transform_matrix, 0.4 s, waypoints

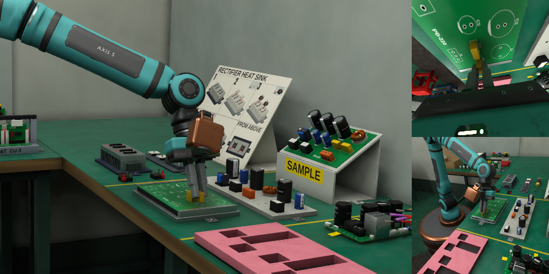R 460 -446 53, -15 -41 -90, 94 -33 0, 10. Camera -610 -1416 442, 73 66 -18, 67 -74 4
matrix: 0.299 0.943 -0.147 0.460 0.850 -0.334 -0.407 -0.446 -0.433 -0.003 -0.901 0.053; gripper: 0.010

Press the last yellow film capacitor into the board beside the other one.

matrix: 0.298 0.943 -0.147 0.460 0.851 -0.333 -0.407 -0.447 -0.433 -0.003 -0.901 0.045; gripper: 0.000
